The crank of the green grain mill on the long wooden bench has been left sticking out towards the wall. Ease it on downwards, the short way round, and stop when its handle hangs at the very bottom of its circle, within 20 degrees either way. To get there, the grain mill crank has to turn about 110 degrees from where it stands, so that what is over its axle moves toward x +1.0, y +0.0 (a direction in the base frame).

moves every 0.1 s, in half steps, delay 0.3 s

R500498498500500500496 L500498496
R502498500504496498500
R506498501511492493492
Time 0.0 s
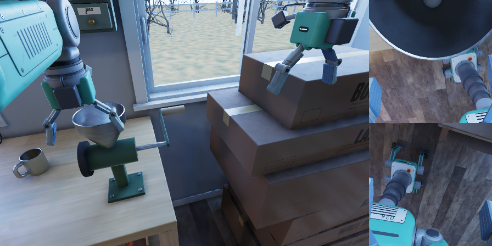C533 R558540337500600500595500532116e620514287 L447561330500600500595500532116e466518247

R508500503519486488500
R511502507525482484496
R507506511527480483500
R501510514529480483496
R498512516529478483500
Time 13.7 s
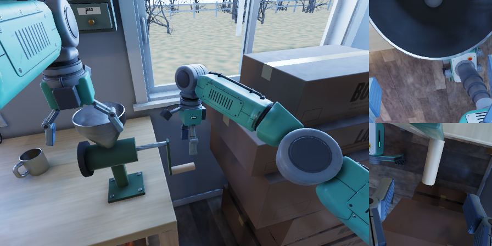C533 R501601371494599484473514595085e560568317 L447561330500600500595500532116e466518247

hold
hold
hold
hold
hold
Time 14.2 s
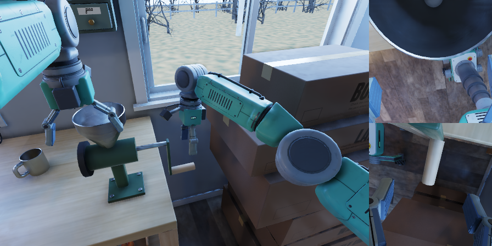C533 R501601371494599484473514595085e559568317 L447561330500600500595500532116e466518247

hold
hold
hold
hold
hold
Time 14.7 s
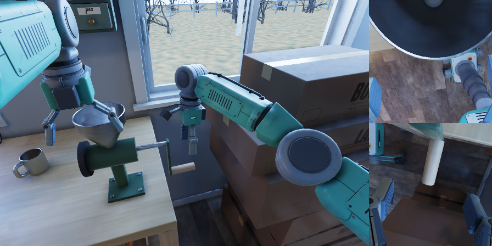C533 R501601371494599484473514595085e559568317 L447561330500600500595500532116e466518247

done
